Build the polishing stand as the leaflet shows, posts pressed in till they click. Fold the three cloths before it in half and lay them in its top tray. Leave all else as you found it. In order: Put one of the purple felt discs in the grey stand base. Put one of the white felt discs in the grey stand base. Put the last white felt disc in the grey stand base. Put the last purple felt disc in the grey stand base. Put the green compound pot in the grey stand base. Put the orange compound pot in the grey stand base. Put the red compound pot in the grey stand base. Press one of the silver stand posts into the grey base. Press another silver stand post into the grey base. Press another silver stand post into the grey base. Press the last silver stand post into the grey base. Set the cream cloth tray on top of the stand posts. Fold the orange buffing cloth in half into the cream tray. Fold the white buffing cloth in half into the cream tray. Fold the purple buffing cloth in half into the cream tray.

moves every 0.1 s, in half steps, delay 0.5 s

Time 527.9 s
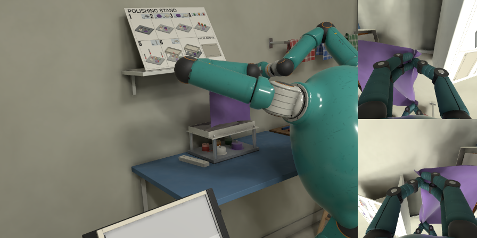C512 R576540669448514584508599488000t500505643i512516646m488512645e663499656 L535541643448515584492401513000t500496643i512483646m488484646e503522555

R480506534 L480504534e523442505
R479506532 L479506532e528438507
R480512534 L477510533498500501500e529448511
R477498533501498502500 L477498533e525458511
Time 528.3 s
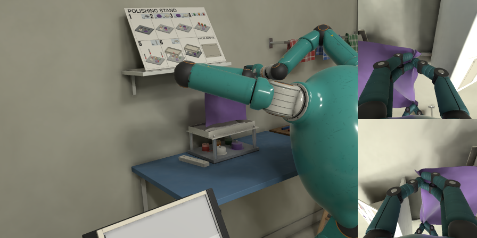C512 R572542677448508585505600493000t500505643i512516646m488512645e660502657 L530542650448508585495400507000t500496643i512483646m488484646e503526557

R478506535 L477504533e515480512
R479500532 L479500532e508494512
R481504530 L481504530497500499500
R489500518 L489500518
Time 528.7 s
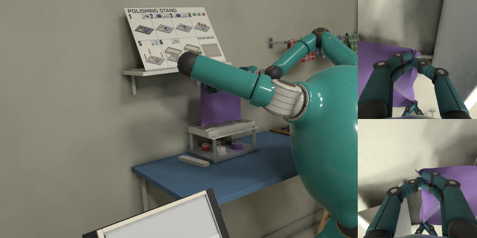C512 R567544684448507585505600494000t500505643i512516646m488512645e659505659 L526544658448507585496400506000t500496643i512483646m488484646e507516559

hold
hold
R499500498499500498500
hold
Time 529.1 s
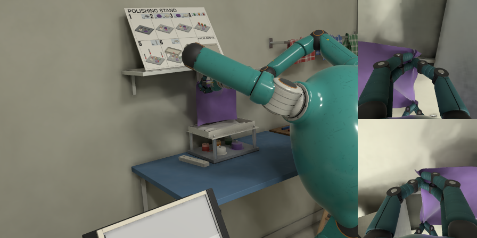C512 R563544692447507585504600494000t500505643i512516646m488512645e658507660 L521544665448507585496400506000t500496643i512483646m488484646e511511561

hold
hold
R496500508 L494500508
R491500516 L491500516
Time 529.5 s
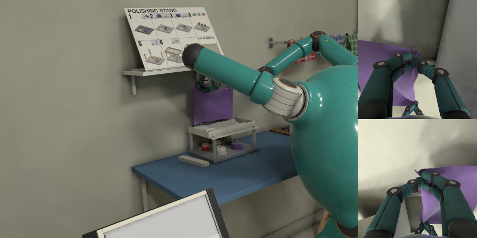C512 R561544694447507585504600494000t500505643i512516646m488512645e657508660 L520544668448508585496400507000t500496643i512483646m488484646e511511562

R491502516 L491502516
R492502509 L495500510
R497500503
L500498500
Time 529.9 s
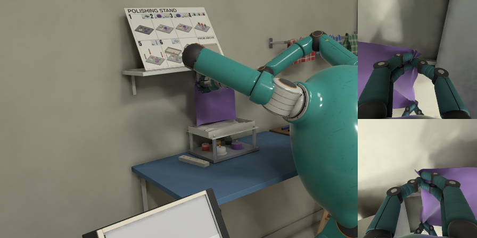C512 R561544694447508585505600494000t500505643i512516646m488512645e657508660 L520544668448508585496400507000t500496643i512483646m488484646e511511562

L498500501
hold
hold
hold
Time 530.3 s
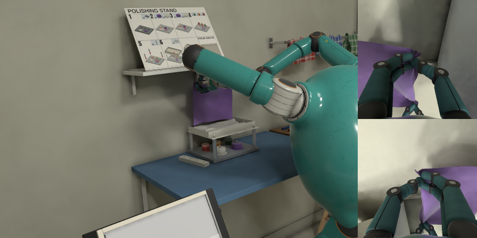C512 R559544697447508585505600494000t500505643i512516646m488512645e656509660 L518544670448508585496400507000t500496643i512483646m488484646e511512563

hold
hold
hold
hold
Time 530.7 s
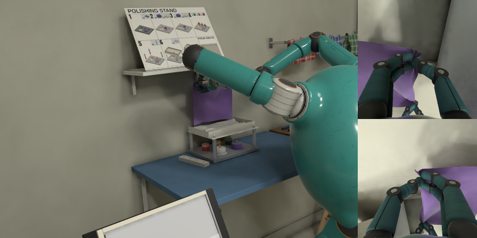C512 R559544697447508585505600494000t500505643i512516646m488512645e656509660 L518544671448508585496400507000t500496643i512483646m488484646e511512563

hold
hold
hold
hold
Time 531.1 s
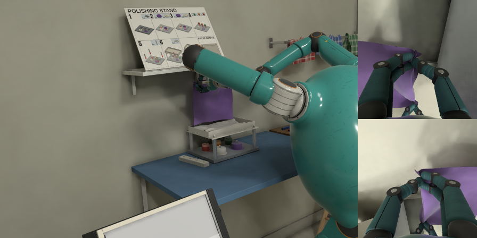C512 R559544697447508585505600494000t500505643i512516646m488512645e656509660 L518544671448508585496400507000t500496643i512483646m488484646e511512563

hold
hold
hold
hold
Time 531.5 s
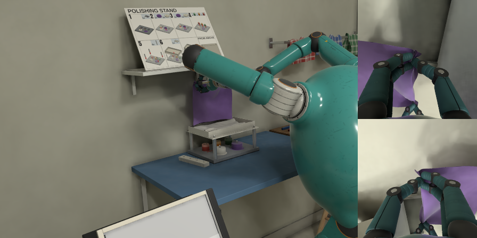C512 R559544697447508585505600494000t500505643i512516646m488512645e656509660 L518544671448508585496400507000t500496643i512483646m488484646e511512563

hold
hold
hold
hold
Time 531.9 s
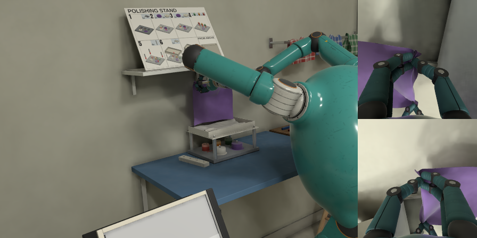C512 R559544697447508585505600494000t500505643i512516646m488512645e656509660 L518544671448508585496400507000t500496643i512483646m488484646e511512563

R500504500498500501500 L502504499
R502508499496500499500 L503508497497500499500
R504512494495502498500 L504512494495500498500
R506516492495502498500 L506516492494500496500
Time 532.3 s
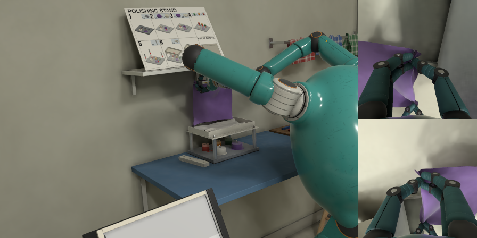C512 R559544697447508585505600494000t500505643i512516646m488512645e656509660 L518544671448508585496400507000t500496643i512483646m488484646e511512563

R508520487492500496500 L508520487492500494500
R511522483490500495500 L509522482490500495500e502492495
R513520481489500493500 L512520479489500493500
R513520481489500493500 L512520479489500493500
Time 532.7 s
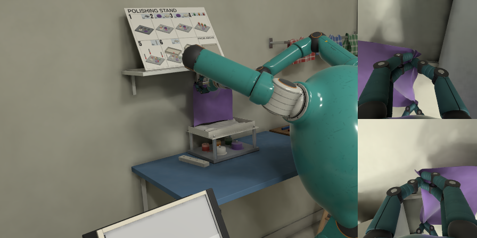C512 R560545697448509585505600492000t500505643i512516646m488512645e656509660 L518546670448509585495400508000t500496643i512483646m488484646e511512564

R512522479487500494500 L513522481489500493500
R513522481487500492500 L513522481489500493500
R513522481487500492500 L511522482487498492500
R513520483487500492500 L511520482485498493500
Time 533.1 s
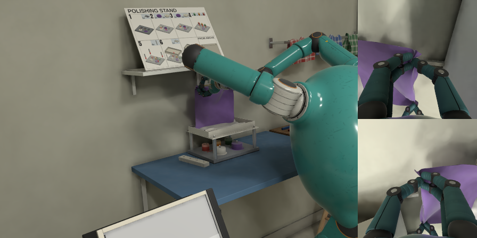C512 R562550693448516584508599486000t500505643i512516646m488512645e657509661 L520550667448516584492401514000t500496643i512483646m488484646e511512563

R511522483486500490500 L511522482484500491500
R511522482486500490500e502490495 L511522482486500490500e501490491
R511522482486500490500 L511522482486500490500e502492493
R511522482486500490500 L511522482485500493500e502492495
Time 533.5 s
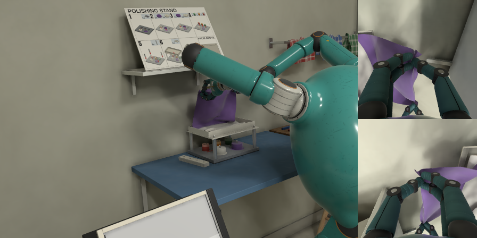C512 R564555689449527582513596477000t500505643i512516646m488512645e658508660 L523555663450526582486403522000t500496643i512483646m488484646e511511561

R513524483484500491500 L511522482485500493500e502492495
R513522483484500491500 L511522482486500490500
R511522483484500491500 L511522482486500490500
R509524484484500491500 L509524482484500491500
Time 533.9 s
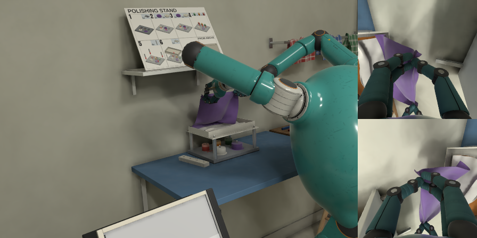C512 R567560685452538579520592467000t500505643i512516646m488512645e659507660 L525560659451538579480408532000t500496643i512483646m488484646e511510560

R510524486486500490500 L509522484484500491500
R512524485486500490500 L509522484484500491500
R511524483484500491500 L509524484484500491500
R509524484484500491500 L507524485484500491500
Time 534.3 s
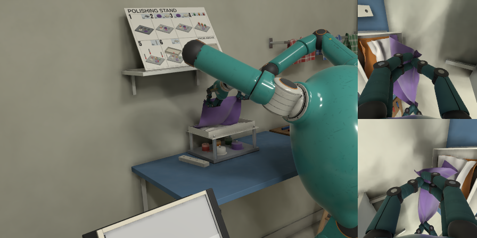C512 R569565681455550574526587457000t500505643i512516646m488512645e660506660 L528565655454549574474413542000t500496643i512483646m488484646e511508558

R508522491484502491500 L505524490484500491500
R502520499486500490500 L499520498487500492500e503496503
R493516511491500492500 L493516511491500492500e505498509
R486510522495500498500 L487510519494500496500
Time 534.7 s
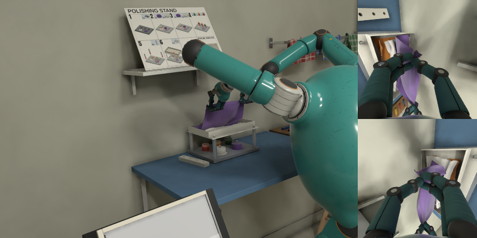C512 R572570678458561568532579448000t500505643i512516646m488512645e661506660 L530570651458561568468420552000t500496643i512483646m488484646e511508558

R484508527496500499500 L485508524
R484508527 L486508526497500499500
R484508527497500499500 L486508526497500499500
R483510525497500497500 L485510524497500499500
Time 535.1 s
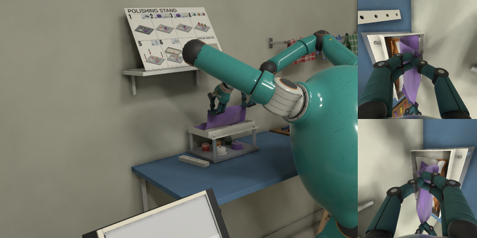C512 R573575676463570561537571440000t500505643i512516646m488512645e661507661 L530575649463570561463428559000t500496643i512483646m488484646e511508558

R485516524497500497500 L484514522497500497500
R487518523497500497500e488510502 L486518520497500497500
R487518523496500499500e485510501 L487518519496500499500
R487518523497500499500 L487518519496500499500
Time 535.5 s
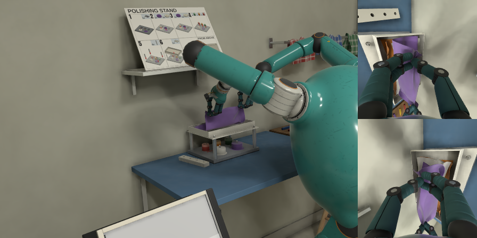C512 R569577682464572559537569438000t500505643i512516646m488512645e659510662 L527577655464572559462431562000t500496643i512483646m488484646e512509561

R487520523497500497500 L486518522497500497500e506506517
R486516522495500498500 L486514522497500497500
R486520522495500498500 L487518519495500498500
R487524519492500496500 L489522517492500496500
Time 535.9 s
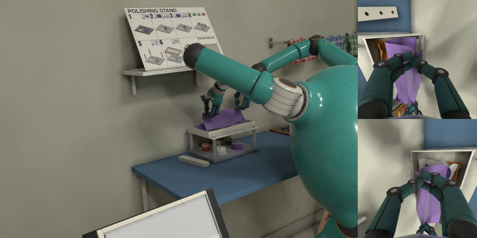C512 R566580687465575557539566436000t500505643i512516646m488512645e656512662 L524580659465574557461433563000t500496643i512483646m488484646e512511564

R487522519492500496500 L489520518492500494500
R487522519492500496500 L489520518492500494500
R489524518492500494500 L491520516494500494500
R489522517492500494500 L491518516494500496500
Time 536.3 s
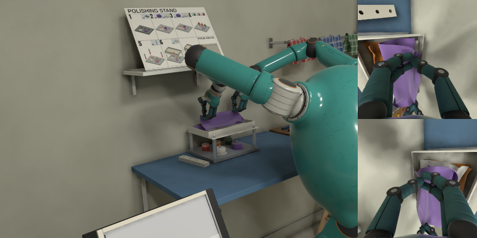C512 R563584692467577554540564434000t500505643i512516646m488512645e653515663 L521584664466577554460436565000t500496643i512483646m488484646e513513568

R491520511494498496500 L492516513492500496500
R494516508494500496500 L494516508492500496500
R498510505495500498500 L498510505495500498500
R499508503 L499506503497500499500
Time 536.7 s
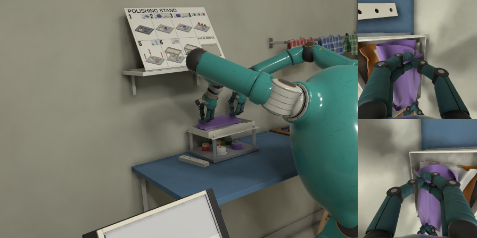C512 R561590696470581550542558430000t500505643i512516646m488512645e650520663 L519589667469581549457442569000t500496643i512483646m488484646e514516572

R499504503497500499500
L498502501
R500500500500500500500
hold
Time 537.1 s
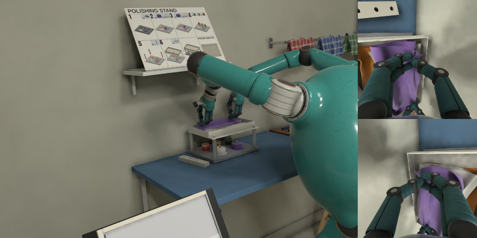C512 R559593698473585545544553427000t500505643i512516646m488512645e647524664 L518592670472585545455447572000t500496643i512483646m488484646e515519576

hold
hold
hold
hold
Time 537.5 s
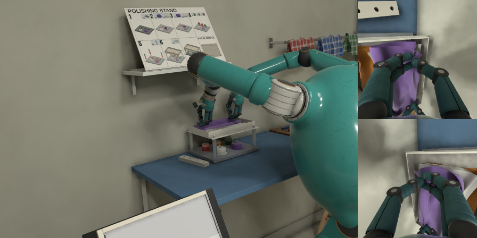C512 R559594699473586544544552427000t500505643i512516646m488512645e646525664 L517593670472585545455447572000t500496643i512483646m488484646e515519576

R501496497503500501500 L501496497
R502492495 L503492497503500501500
R504486492505500502500 L506486494505500502500
R505480490508500504500 L509484490506500504500
R507478485510500505500 L510480486508500506500
R511476482511500507500 L509478484510500505500
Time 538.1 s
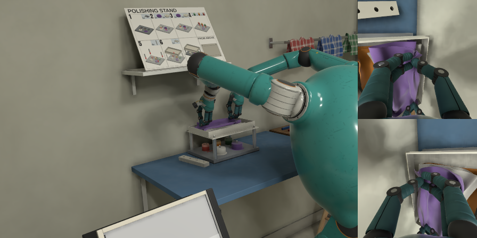C512 R559594699473585544544552427000t500505643i512516646m488512645e646525664 L517593670472585545455447572000t500496643i512483646m488484646e515520576

R512474479511500507500 L511478483510500505500
R512476479510500505500e518472496 L513478483511500507500
R513476481510500505500e515474493 L513478483509500508500e500478481
R512476479510500505500e515478495 L511478482508500506500
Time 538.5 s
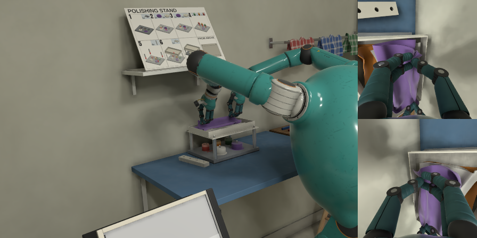C512 R560590696470582549543558430000t500505643i512516646m488512645e649521664 L519589668470582549457443570000t500496643i512483646m488484646e515517574

R512476479511500507500e516482497 L511476482511500507500
R512476479511500507500e513482495 L513478481511500507500
R513474481511500507500 L513474481511500507500
R513476481511500507500 L513476481511500507500
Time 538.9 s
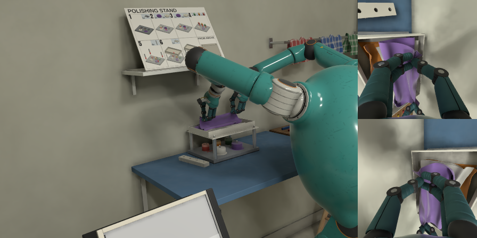C512 R562585693467577555540564435000t500505643i512516646m488512645e652517663 L522585665467577554460436566000t500496643i512483646m488484646e514515570

R511474483511500507500 L510476486513500506500
R508474487513500508500 L507474489513500508500
R506474492513500508500 L504474494513500508500
R503474497515500507500 L502474499514500510500
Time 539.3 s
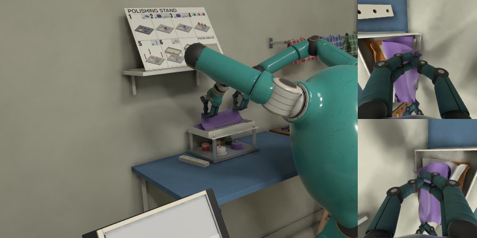C512 R565580688463570561537571440000t500505643i512516646m488512645e655513662 L524580661463571560463429560000t500496643i512483646m488484646e513511566

R500472500516500509500 L501474502516500509500
R499474503517500511500 L499474504516500509500
R499472504517500511500 L498472505516500509500e504494499
R499472504516500509500 L499472504516500509500
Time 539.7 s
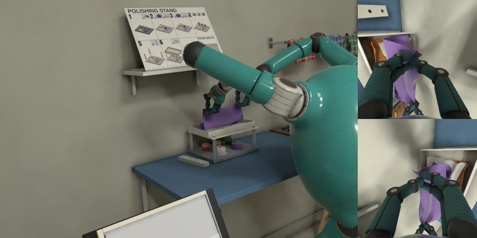C512 R567574685459562567533578447000t500505643i512516646m488512645e658510661 L526574658459563567467422553000t500496643i512483646m488484646e512510562

R499470504516500509500 L501470504517500511500
R499472503516500509500 L499472503516500509500
R499470503516500509500 L499472503516500509500
R498468501516500509500 L499470503516500509500
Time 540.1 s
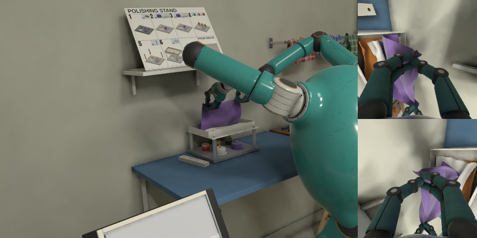C512 R567568685455551573527586457000t500505643i512516646m488512645e659508661 L526568659455552573473414544000t500496643i512483646m488484646e511510561

R501466502514500510500e500490494 L501468504516500509500
R501468502514500510500 L501468502514500510500
R503470501517500511500 L502468499514500510500
R503472497516500509500 L503470497516500509500
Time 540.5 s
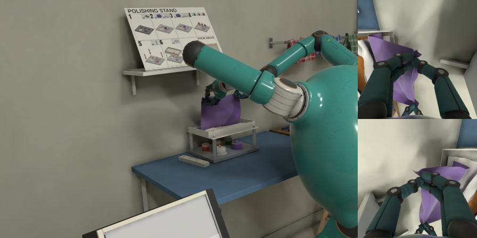C512 R567561686452539579520592467000t500505643i512516646m488512645e659508660 L525561660452539578479408533000t500496643i512483646m488484646e512509561

R506472492513500508500 L506470494513500508500e503494497
R510472486511500507500 L508474487511500507500e504488494
R513474483508500506500 L513474481508500506500
R513474481508500504500 L514474478508500506500
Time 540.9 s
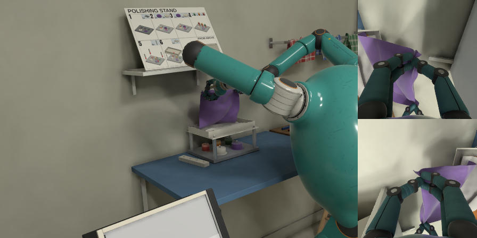C512 R567554686449526582513597478000t500505643i512516646m488512645e659506660 L526554660449527582486404523000t500496643i512483646m488484646e511509560

R514482478508500504500 L514482478508500504500
R516480478508500504500 L514482478508500504500
R516482478503502501500 L516482478503500501500
R517486475 L517484475
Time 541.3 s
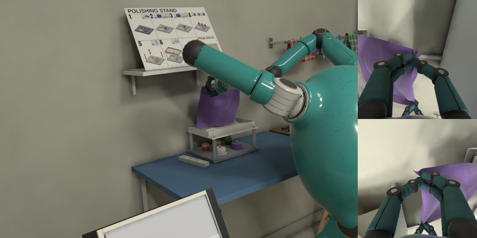C512 R568547684448515584508599487000t500505643i512515646m488512645e660505659 L527548658448516584492401513000t500496643i512483646m488484646e512508560

R516490473497500499500 L516488473496500499500
R516492473495500498500 L514492474495498498500
R513494477e509484489 L514494478e506484492
R511496483497500499500 L511496483497500499500
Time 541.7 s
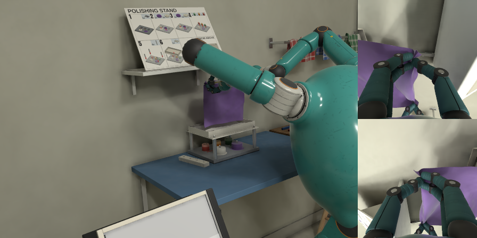C512 R572543680448510585505600492000t500505643i512515646m488512645e661503658 L530543653448510585495400508000t500496643i512483646m488484646e511507558

R507496489497500499500 L506498487497500499500
R504496494 L504496492
hold
L502500499
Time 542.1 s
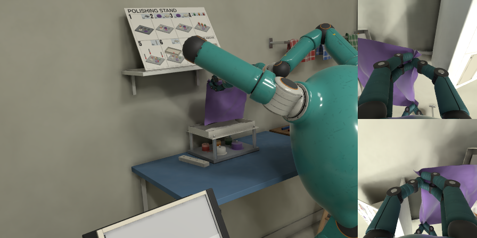C512 R575541674448512585506599489000t500505643i512515646m488512645e663500657 L534541648448513584493401511000t500496643i512483646m488484646e512505555

R500500500
L500500500
hold
hold
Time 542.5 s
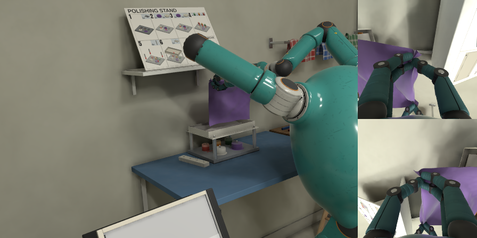C512 R576540672448514584507599488000t500505643i512515646m488512645e664498655 L535540645448514584492401512000t500496643i512483646m488484646e512503553

hold
hold
hold
hold
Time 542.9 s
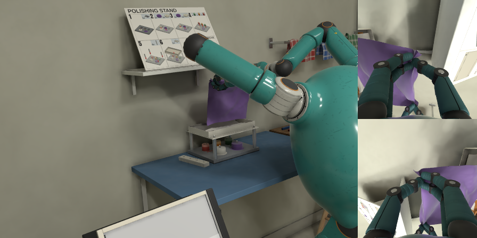C512 R576540672448514584507599488000t500505643i512515646m488512645e664498655 L535540645448514584492401512000t500496643i512483646m488484646e512503553

hold
hold
hold
hold
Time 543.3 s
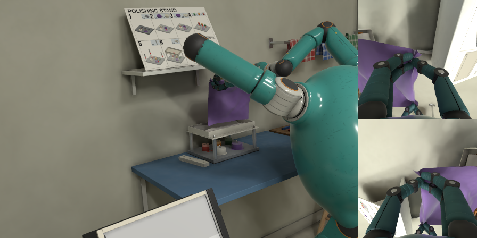C512 R576540672448514584507599488000t500505643i512515646m488512645e664498655 L535540645448514584492401512000t500496643i512483646m488484646e512503553

hold
hold
hold
hold
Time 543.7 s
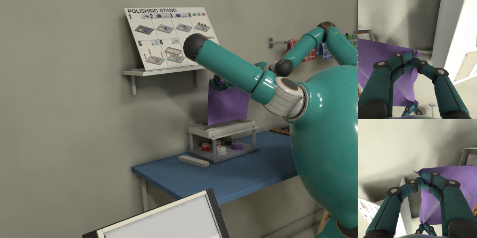C512 R576540672448514584507599488000t500505643i512515646m488512645e664498655 L535540645448514584492401512000t500496643i512483646m488484646e512503553

hold
hold
hold
hold
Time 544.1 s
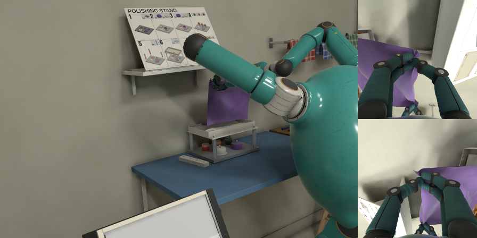C512 R576540672448514584507599488000t500505643i512515646m488512645e664498655 L535540645448514584492401512000t500496643i512483646m488484646e512503553

hold
hold
hold
hold
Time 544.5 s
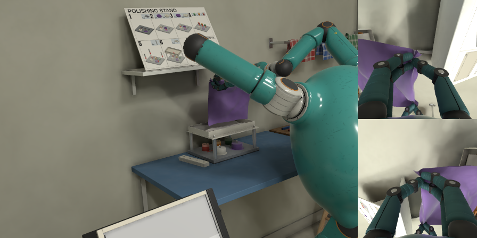C512 R576540672448514584507599488000t500505643i512515646m488512645e664498655 L535540645448514584492401512000t500496643i512483646m488484646e512503553

hold
hold
hold
hold
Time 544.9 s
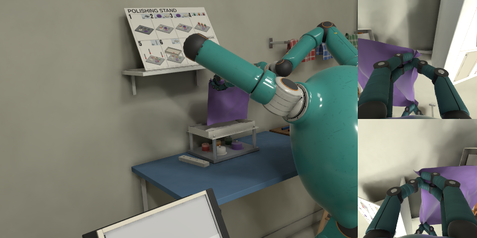C512 R576540672448514584507599488000t500505643i512515646m488512645e664498655 L535540645448514584492401512000t500496643i512483646m488484646e512503553

hold
R501502502499500498500 L501502502
R501506504 L502506506497500499500
R501510508497500499500 L501512510
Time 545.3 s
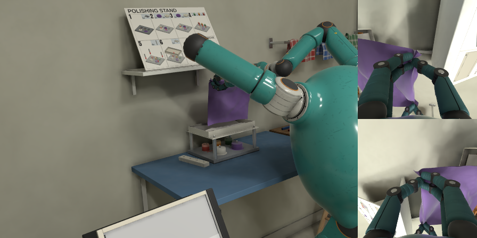C512 R576540672448514584507599488000t500505643i512515646m488512645e664498655 L535540645448514584492401512000t500496643i512483646m488484646e512503553

R502516512497500497500 L500516513497502499500
R499520517497500497500 L497520516495502498500
R494522519495500498500 L494520519495500498500
R490522520492500496500 L490520520494500496500
R487518519492500496500 L487520519492500496500
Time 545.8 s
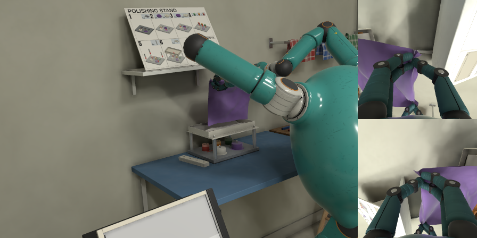C512 R577541672448514584508599488000t500505643i512515646m488512645e664498655 L535541646448515584492401513000t500496643i512483646m488484646e513503554

R486518520492500496500 L486518520492500496500e501498504
R485518518492498494500 L486516520492500496500
R486518520494498494500 L486516520494500494500
R486518520492500496500 L486520520492500494500
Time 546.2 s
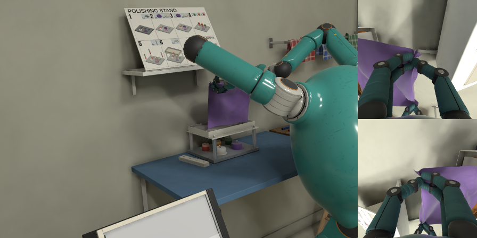C512 R576545675449518584509598485000t500505643i512515646m488512645e665501657 L535545649449518584491402516000t500496643i512483646m488484646e513505557

R486518520492500496500 L486518520492500494500
R485518518492500494500 L485518518492500496500
R487518517492500494500 L485520518492500496500
R487518517492500496500 L485520518492500494500
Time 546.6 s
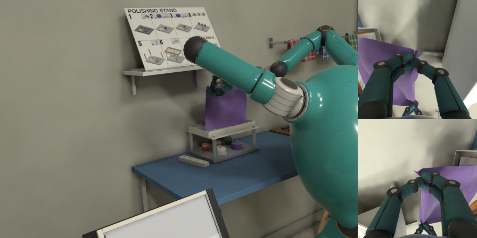C512 R573549680449524583513597479000t500505643i512515646m488512645e664502658 L532549654449524583488403521000t500496643i512483646m488484646e513505558

R485520518492500496500 L487520517492500494500
R485520518494500496500 L487520517494500496500
R487520517494500496500 L487520517495500498500e501504508
R487522519495500498500 L487520517495500498500e504502511
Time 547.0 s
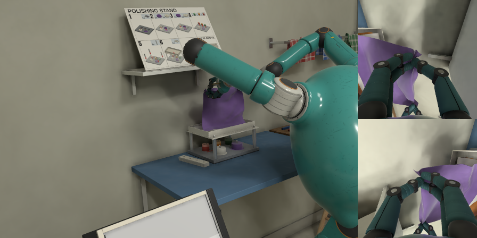C512 R570553684450531581516595474000t500505643i512515646m488512645e663505659 L529553658450531581484405526000t500496643i512483646m488484646e512507559

R487520519495500498500 L487520519495500498500
R487518517 L485518518497500497500
R487522517497500497500 L487522517497502497500
R485522518495500498500 L487520517497500497500
